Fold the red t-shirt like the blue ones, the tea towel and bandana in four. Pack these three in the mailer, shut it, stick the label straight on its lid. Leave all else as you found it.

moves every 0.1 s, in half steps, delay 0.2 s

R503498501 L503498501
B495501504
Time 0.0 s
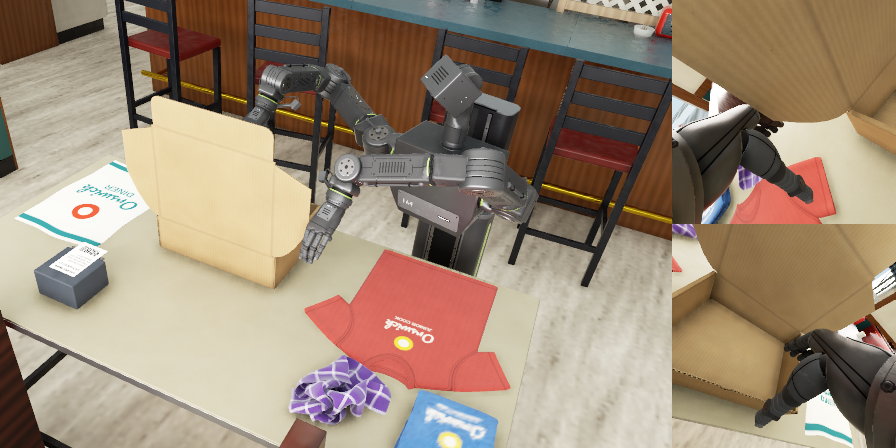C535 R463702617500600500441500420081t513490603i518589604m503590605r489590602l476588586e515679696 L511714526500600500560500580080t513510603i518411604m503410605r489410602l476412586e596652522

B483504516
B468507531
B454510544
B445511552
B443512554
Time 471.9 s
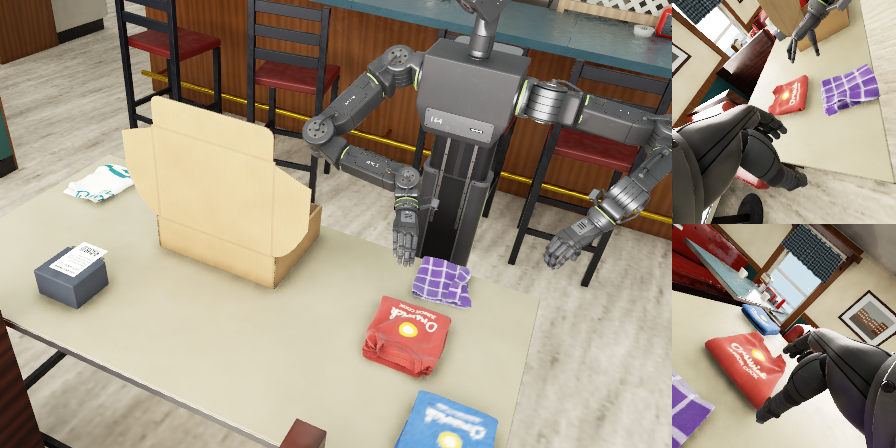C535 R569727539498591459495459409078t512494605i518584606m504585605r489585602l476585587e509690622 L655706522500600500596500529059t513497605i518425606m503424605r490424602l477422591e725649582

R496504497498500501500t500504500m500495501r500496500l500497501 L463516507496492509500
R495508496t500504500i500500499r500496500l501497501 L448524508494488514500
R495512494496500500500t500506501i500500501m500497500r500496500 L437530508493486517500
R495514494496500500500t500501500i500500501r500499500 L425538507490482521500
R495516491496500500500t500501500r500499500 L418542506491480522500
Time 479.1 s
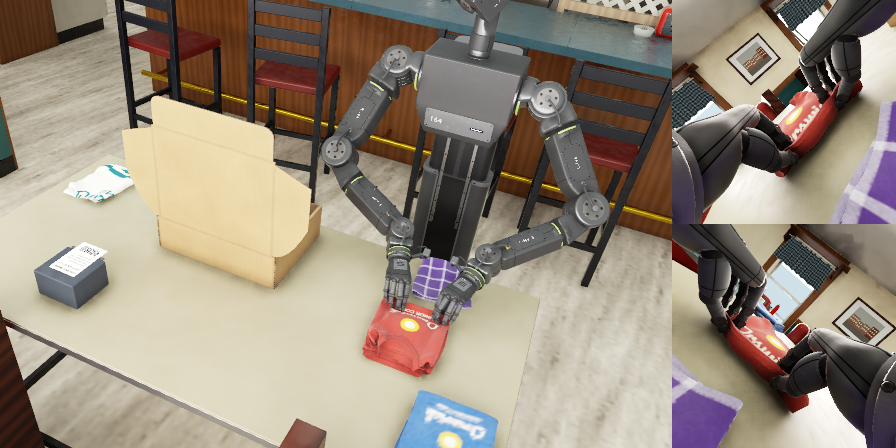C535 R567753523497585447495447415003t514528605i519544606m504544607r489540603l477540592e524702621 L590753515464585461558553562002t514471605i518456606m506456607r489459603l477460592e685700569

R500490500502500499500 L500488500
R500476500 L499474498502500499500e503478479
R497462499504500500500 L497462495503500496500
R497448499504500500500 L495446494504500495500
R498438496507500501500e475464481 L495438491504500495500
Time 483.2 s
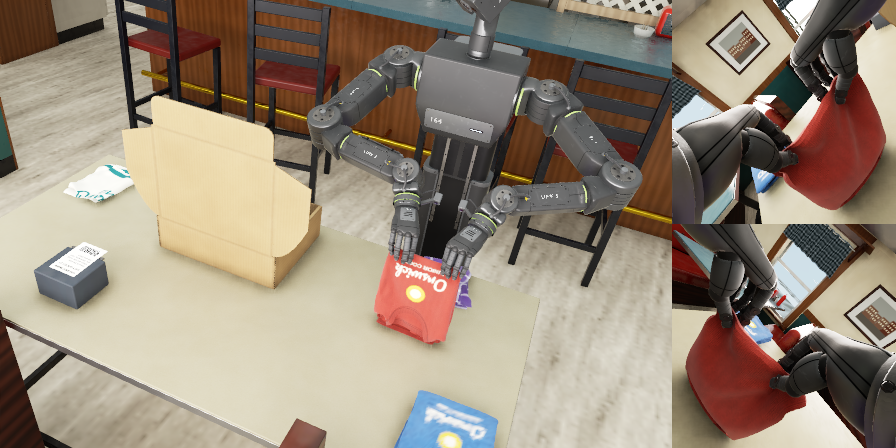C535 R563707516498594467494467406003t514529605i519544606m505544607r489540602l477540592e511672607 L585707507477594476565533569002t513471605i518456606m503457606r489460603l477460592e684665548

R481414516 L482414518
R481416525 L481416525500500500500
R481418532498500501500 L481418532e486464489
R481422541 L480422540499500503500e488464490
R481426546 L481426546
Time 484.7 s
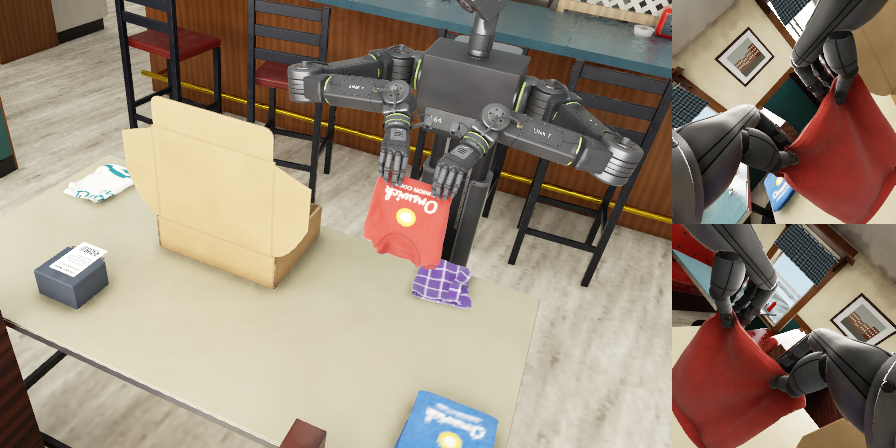C535 R553669536497594466495466406003t514529605i519544606m505544607r489540602l477540592e496649619 L575669527477594475564534569002t513471605i518456606m503457606r489460603l477460592e675648543

hold
hold
hold
R502498504499500498500
hold
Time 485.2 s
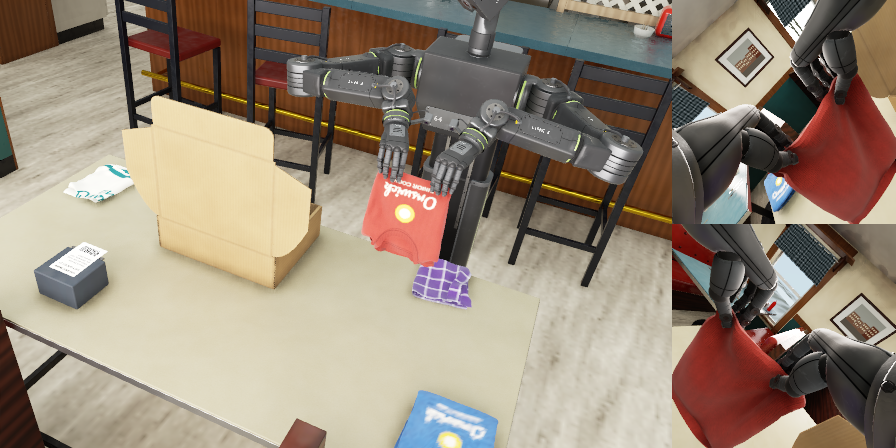C535 R553668537497594466495466406003t514529605i519544606m505544607r489540602l477540592e495646620 L574668528477594475564534569002t513471605i518456606m503457606r489460603l477460592e674647543

hold
hold
R501500502
hold
hold
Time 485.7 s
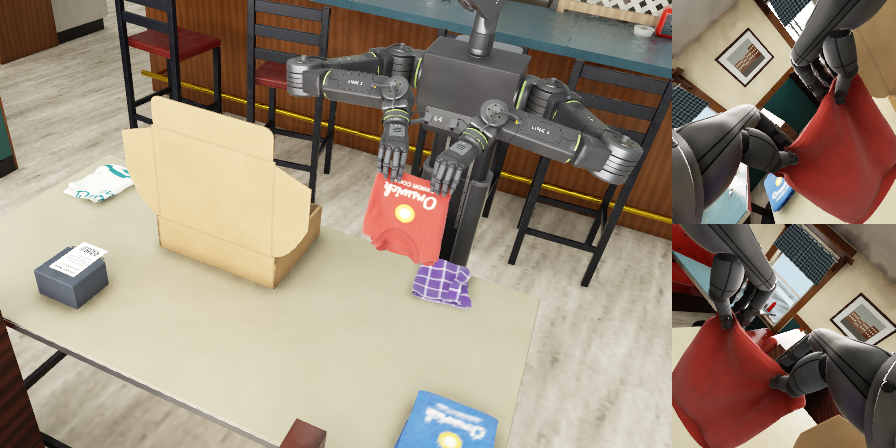C535 R553668537498594466494466406003t514529605i519544606m505544607r489540602l477540592e495646620 L574668528477594475564534569002t513471605i518456606m503457606r489460603l477460592e674647543

hold
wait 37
B500495500
B500488500
B500479500
R492498506 B500470500
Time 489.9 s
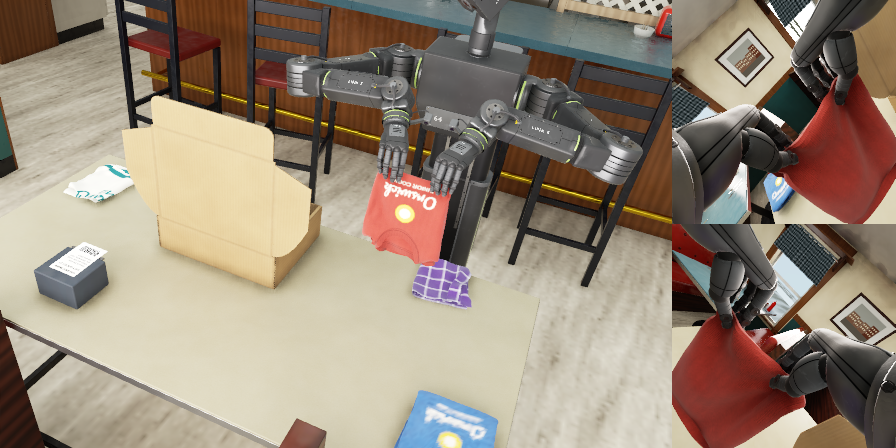C535 R552668537498594466494466406003t514529605i519544606m505544607r489540602l477540592e494646621 L574668528477594475564534569002t513471605i518456606m503457606r489460603l477460592e674647543

B500462501
B500455501
B501448501
B501442501
B501438501
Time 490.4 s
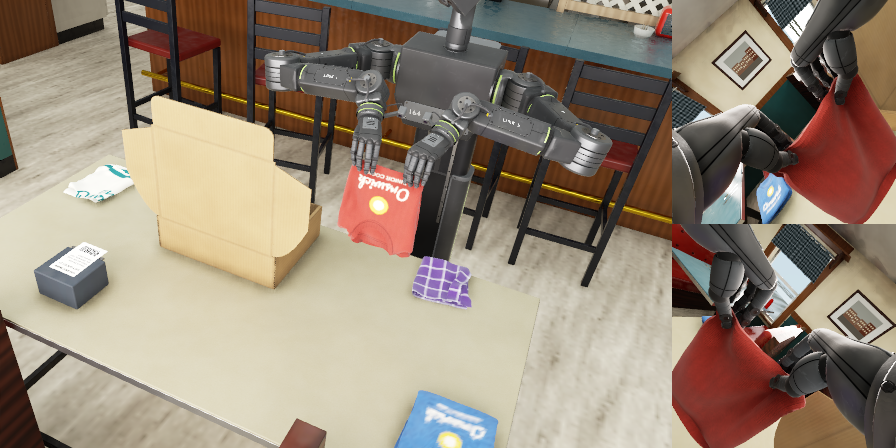C535 R535668545498594466495466406003t514529605i519544606m505544607r489540602l477540592e480646627 L557668536477594475564534569002t513471605i518456606m503457606r489460603l477460592e659647550

B500434500
B500431500
B500429501
B501428501
B501428501
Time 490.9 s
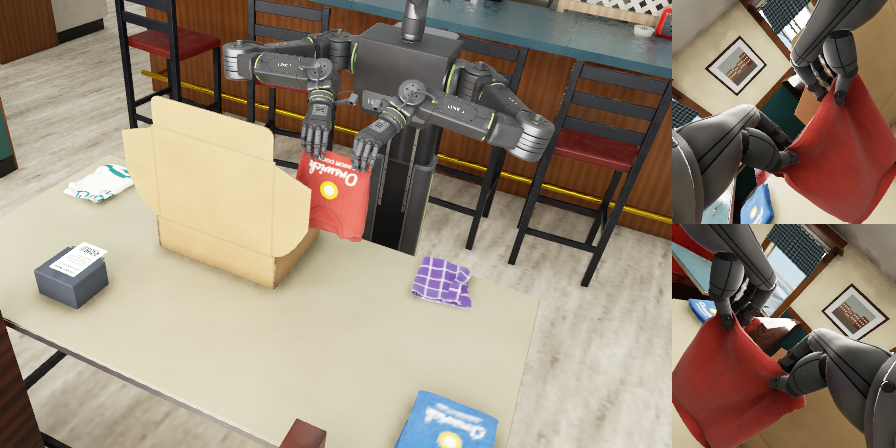C535 R502668559498594466495466406003t514529605i519544606m505544607r489540602l477540592e444646642 L524668550477594475564534569002t513471605i518456606m503457606r489460603l477460592e623647565

B500430501
B500433501
B500437501
B501441501
B500447501
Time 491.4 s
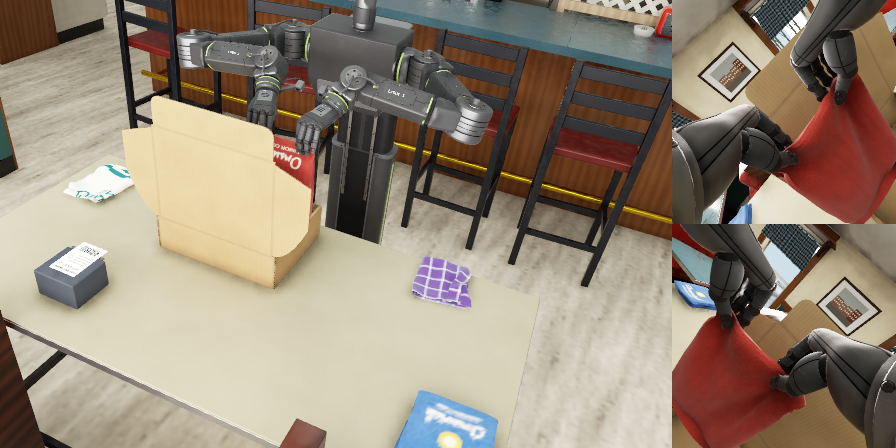C535 R472668571499594466495466406003t514529605i519544606m505544607r489540602l477540592e417646652 L494668562477594475564534569002t513471605i518456606m503457606r489460603l477460592e597647576

B500453500
B500460500
B501468500
B500477501
B500485501
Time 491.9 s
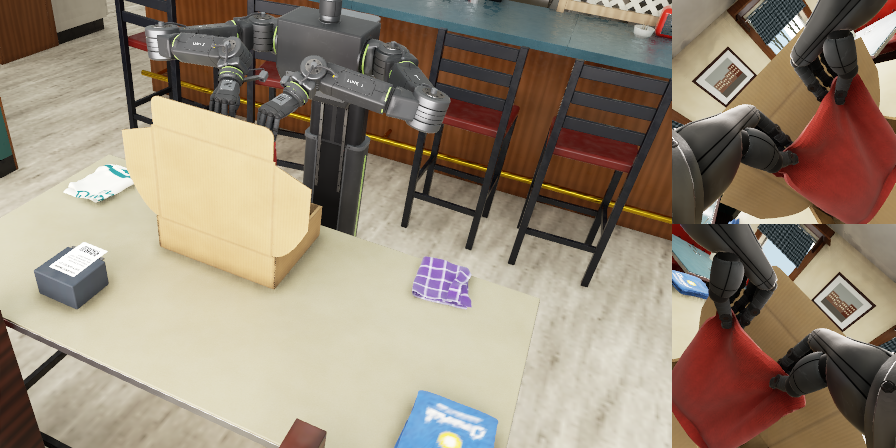C535 R450668580499594466495466406003t514529605i519544606m505544607r489540602l477540592e393646662 L472668572477594475564534569002t513471605i518456606m503457606r489460603l477460592e573647587

hold
hold
hold
B500500500
hold
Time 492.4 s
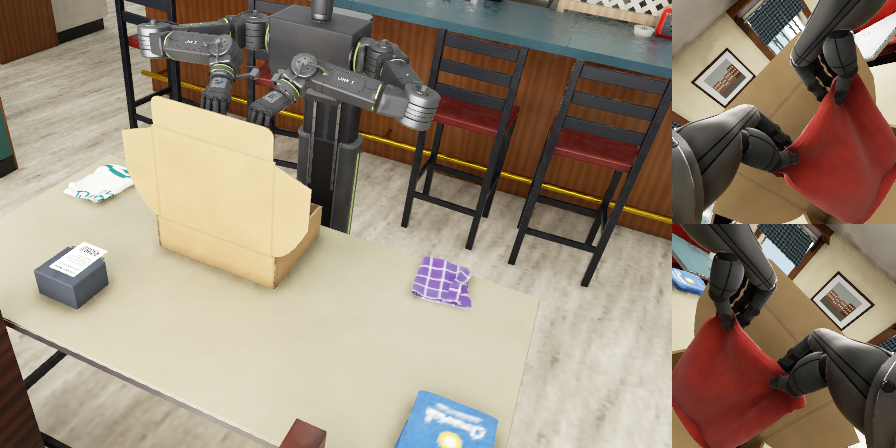C535 R446668582499594466495466406003t514529605i519544606m505544607r489540602l477540592e387646664 L468668573477594475564534569002t513471605i518456606m503457606r489460603l477460592e567647589

hold
hold
hold
hold
hold
